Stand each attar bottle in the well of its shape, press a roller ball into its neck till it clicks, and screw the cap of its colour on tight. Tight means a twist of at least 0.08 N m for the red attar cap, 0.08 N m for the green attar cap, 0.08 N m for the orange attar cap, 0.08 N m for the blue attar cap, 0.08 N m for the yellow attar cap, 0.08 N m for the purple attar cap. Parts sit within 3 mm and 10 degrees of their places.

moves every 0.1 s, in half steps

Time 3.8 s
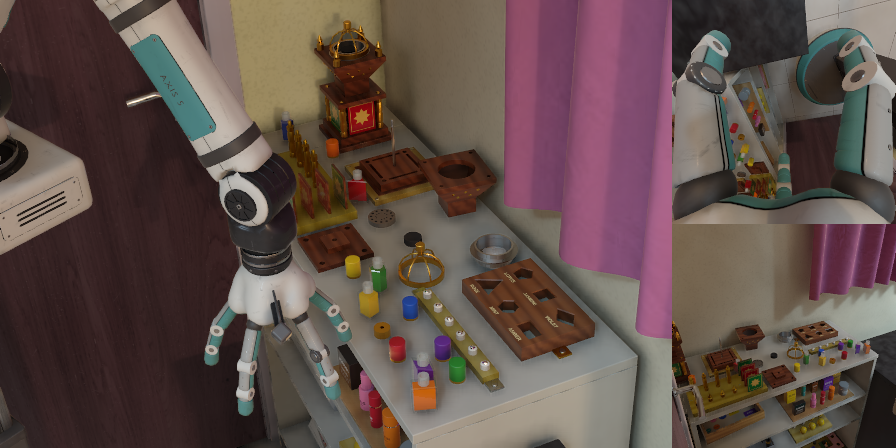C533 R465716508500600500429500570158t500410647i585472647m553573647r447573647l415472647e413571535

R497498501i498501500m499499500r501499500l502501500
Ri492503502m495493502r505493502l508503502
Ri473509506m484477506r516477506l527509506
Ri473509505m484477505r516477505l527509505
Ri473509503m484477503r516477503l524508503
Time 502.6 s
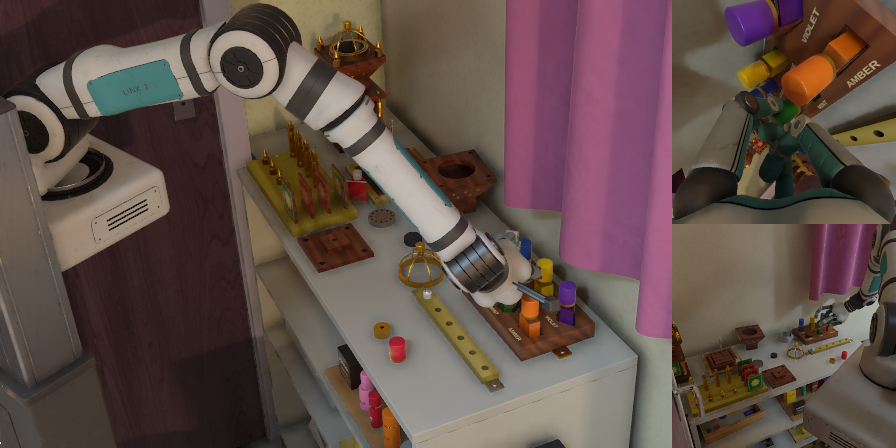C533 R548754590530567568405523520020t500484646i478507587m491486611r488518650l461487646e462639569

hold
R496498501500510500500
R495498503500520500500
R492498504498532499500
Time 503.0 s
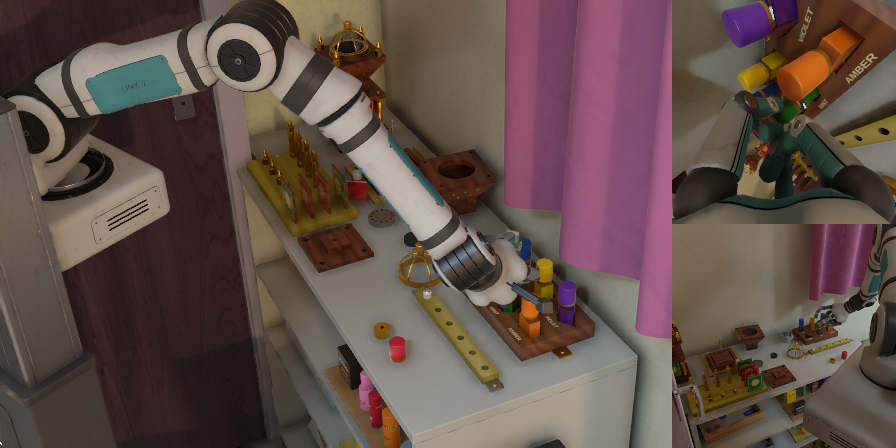C533 R548754590537567565407522529020t500485646i478507587m491486611r488518650l461487646e462637570

R492498504499540497500
R492500506501544498500
R492500506500544500500t500498501
R492500506498544499500t500498502
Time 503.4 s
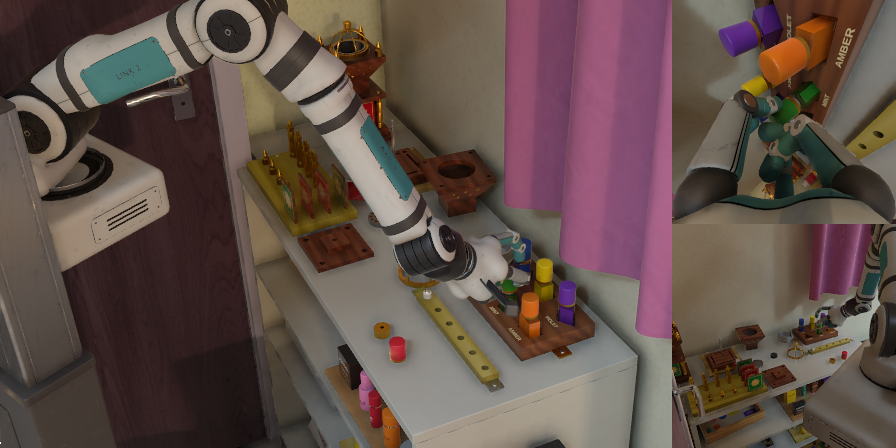C533 R547754591556567550421523558021t500481648i478507587m491486611r489516649l461487646e459628574

R494500506498546499500t500499502
R494500504500546500500t500506499
R494500506500544500500t500514494r508487491
R496500505500544500500t500522489
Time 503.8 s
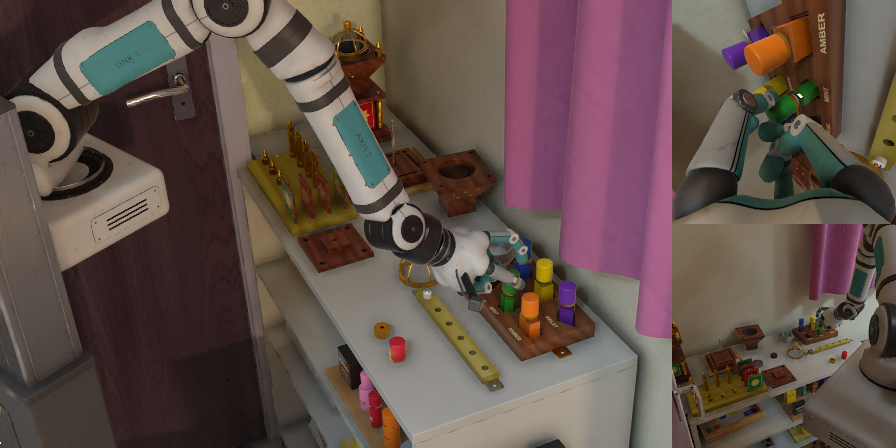C533 R547754591569567529445523580020t500476651i478507587m491486611r493511646l461487646e458623581

R496500505500544500500
R498500506498544499500t500512493
R498500506498544499500t500515490
R498500506500544500500t500518487
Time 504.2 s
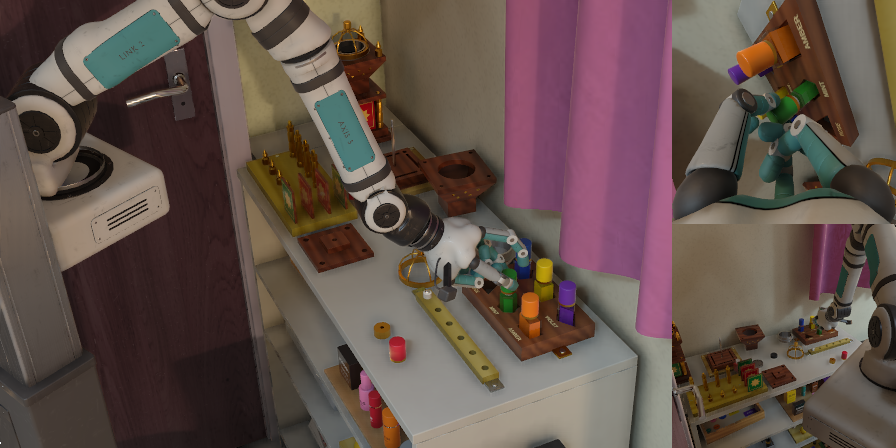C533 R546755592574567505473523594020t500479648i478507587m491486611r492514647l461487646e457620590

R498500506500544500500t500522485
R500500506498544499500t500524484
R501498504498544499500t500524486
R499498504500544500500
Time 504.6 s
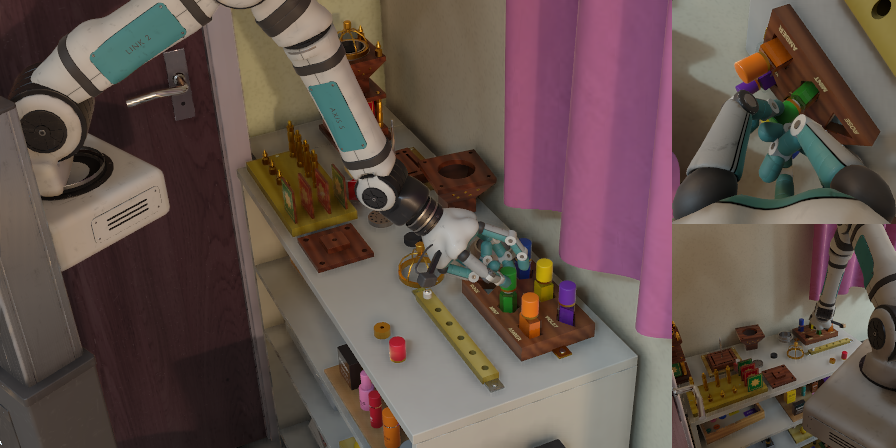C533 R546755593572567481504523597019t500488643i478507587m491486611r487521650l461487646e457621600

R499500504500544500500
R501500504498544499500
R503498505498546499500
R504498506500546500500
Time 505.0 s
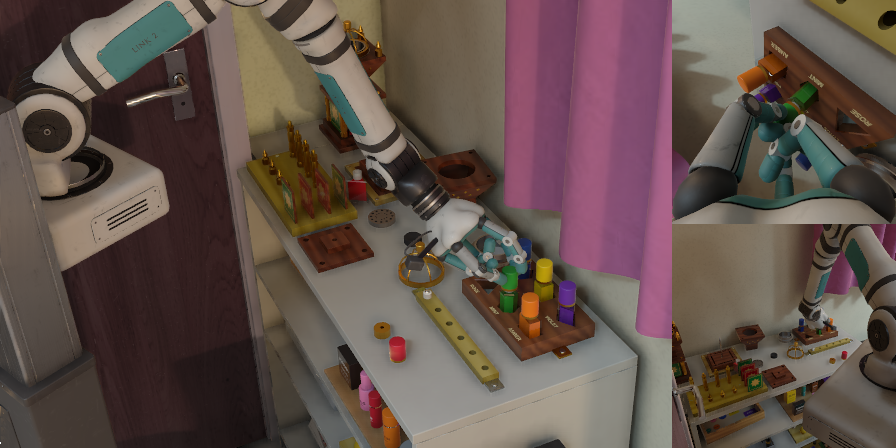C533 R546755593562567459535523591018t500492641i478507587m491486611r485522651l461487646e458624609

R504498506500546500500
R503498505500546500500
R503498503500546500500
R505498504498546499500
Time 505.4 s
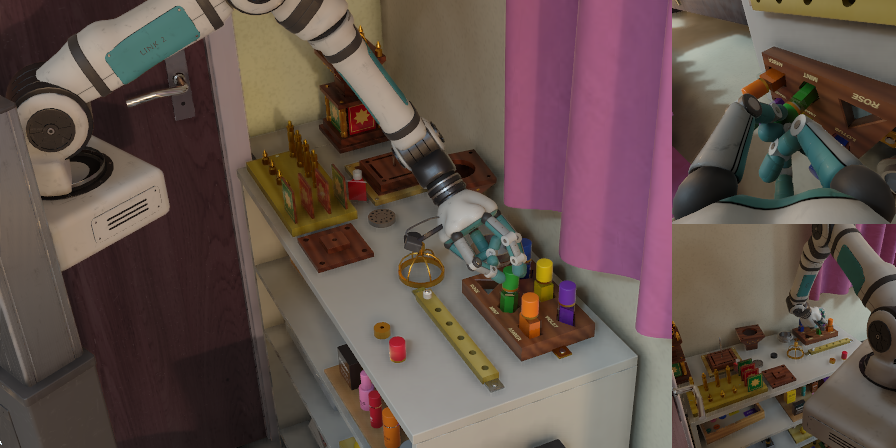C533 R547755594545567441563523574018t500493641i478507587m491486611r485523651l461487646e460629615

R505498504498546499500
R505498504500546500500
R506498502502546501500
R506498500502544501500
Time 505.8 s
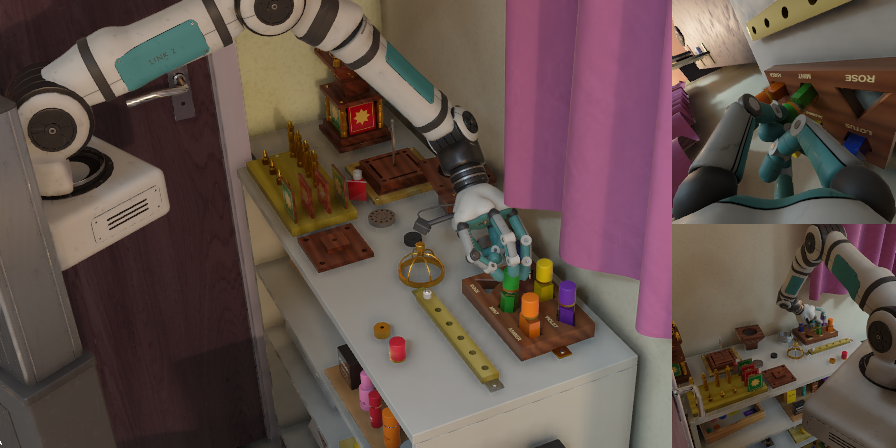C533 R547755595522567430584523549018t500493641i478507587m491486611r484523651l461487646e463639619

R507498498504544499500
R506498500504540499500
R504498499504530501500
R501498498502520501500
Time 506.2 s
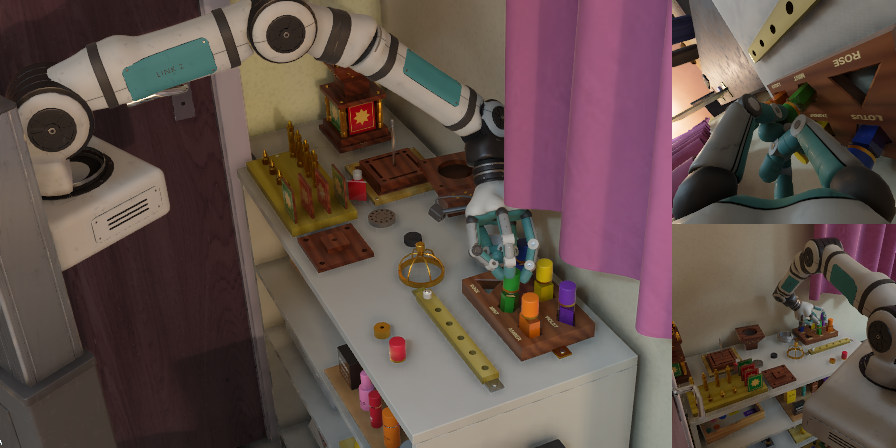C533 R548755595503570428594523526018t500493641i478507587m491486611r484522651l461487646e466650618

hold
hold
R499498497
hold
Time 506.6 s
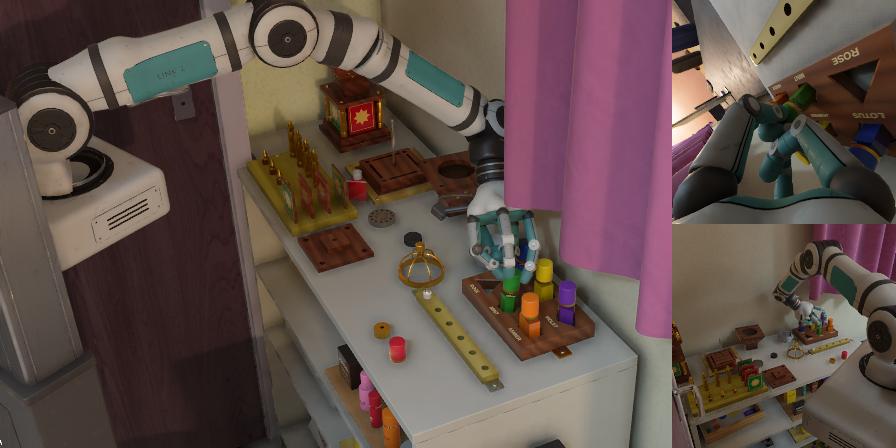C533 R548755595501570428594523524018t500493641i478507587m491486611r484523652l461487646e467652618

Rt500487498r495508499
hold
Rt500487498
Rt500489501r499502497
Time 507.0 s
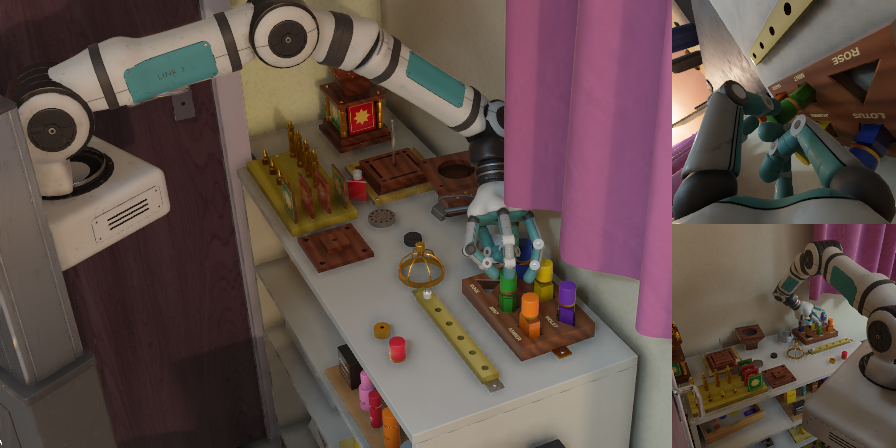C533 R548755595501570428594523524032t500480638i478507587m491486611r479529650l461487646e467652618

Rt500496503r504494496
Rt500497506r505493497
Rt500499505
Rt500498504
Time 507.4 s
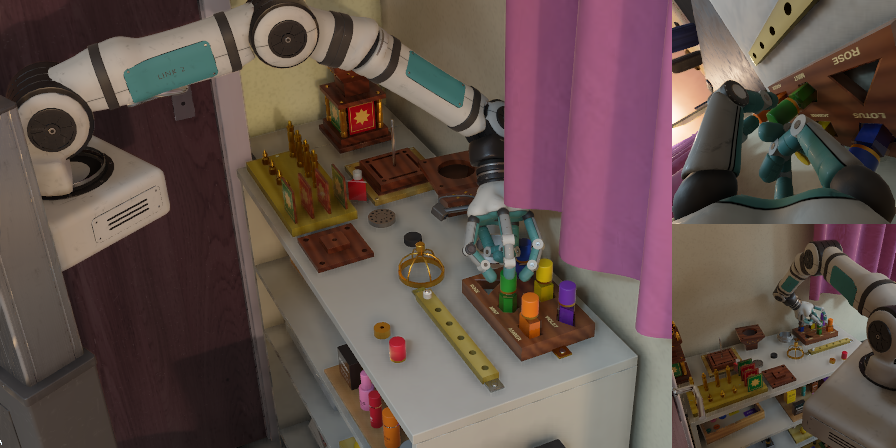C533 R548755595501570428594523524030t500475645i478507587m491486611r484522647l461487646e467652618

hold
Rr500499500
Rt500499501
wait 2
R496498499498488499500
R494498498498474499500
R492496497496462499500
